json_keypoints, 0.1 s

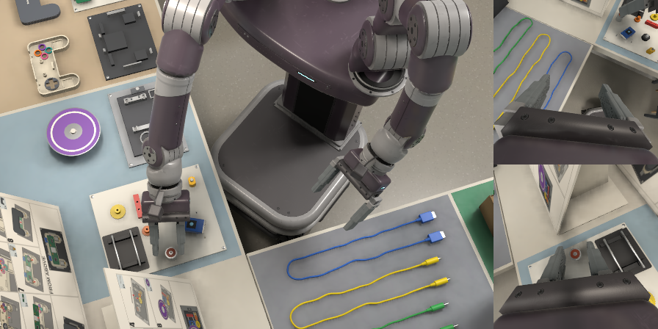R 610 61 45, 50 43 -75, 65 -76 0, 42. L 342 286 105, 65 -14 -74, -28 -96 -7, 94. Base. Camera 905 417 1521, -34 -21 -92, -61 79 4
{"right": {"points": [550.3, 9.3, 135.2, 590.3, 84.1, 44.8, 630.6, 37.1, 45.0]}, "left": {"points": [263.8, 302.6, 194.4, 326.3, 231.1, 101.5, 358.5, 340.2, 109.2]}, "base": [0.0, 0.0, 0.000]}

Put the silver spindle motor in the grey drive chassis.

{"right": {"points": [553.6, 15.8, 120.7, 593.8, 90.9, 30.7, 634.1, 43.9, 30.8]}, "left": {"points": [263.7, 302.5, 194.3, 326.2, 231.1, 101.3, 358.5, 340.1, 109.1]}, "base": [0.0, 0.1, 0.000]}
